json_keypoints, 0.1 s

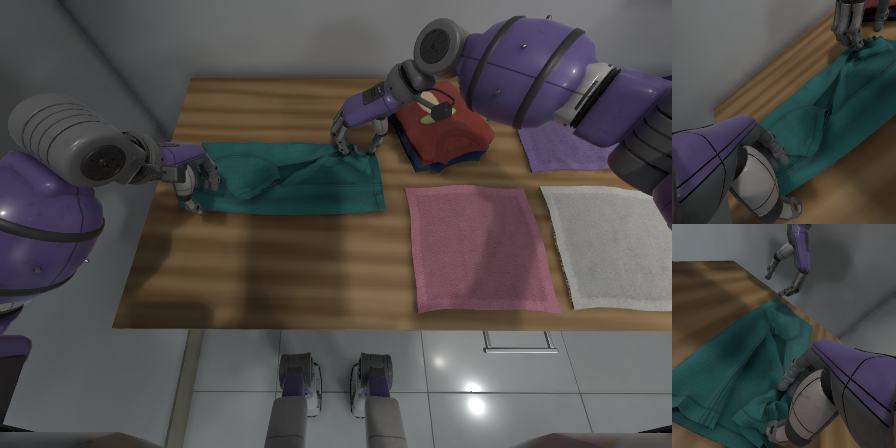R 531 -46 811, 0 3 -100, 0 100 3, 39, tips 15 20 124, 21 74 125, 4 74 125, -13 74 122. L 399 235 836, -20 2 -98, -97 10 20, 42, tips 14 -19 124, 21 -75 125, 4 -75 125, -12 -76 122. Base. Head 0 66. Camera 155 0 1262, 41 0 -91, 0 -100 0
{"right": {"points": [531.3, -49.8, 930.5, 531.6, -75.3, 809.6, 531.3, -16.4, 811.6], "thumb": [15.1, 19.8, 124.5], "index": [20.9, 73.5, 125.3], "middle": [3.8, 73.8, 125.4], "ring": [-12.7, 74.2, 121.8]}, "left": {"points": [423.5, 232.6, 953.4, 369.2, 238.1, 842.2, 429.1, 231.8, 829.7], "thumb": [14.5, -18.9, 124.4], "index": [20.9, -75.4, 125.4], "middle": [3.9, -75.5, 125.2], "ring": [-12.4, -75.6, 121.9]}, "base": [0.0, 0.0, 0.000], "head": [0.001, 1.150]}

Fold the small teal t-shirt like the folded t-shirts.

{"right": {"points": [531.3, -59.4, 941.5, 531.5, -76.3, 819.2, 531.3, -18.5, 825.0], "thumb": [15.4, 20.3, 124.5], "index": [20.9, 73.3, 125.3], "middle": [3.8, 73.2, 125.4], "ring": [-12.7, 72.8, 121.8]}, "left": {"thumb": [14.6, -18.7, 124.4], "middle": [3.9, -75.4, 125.2], "ring": [-12.4, -75.7, 121.8]}}
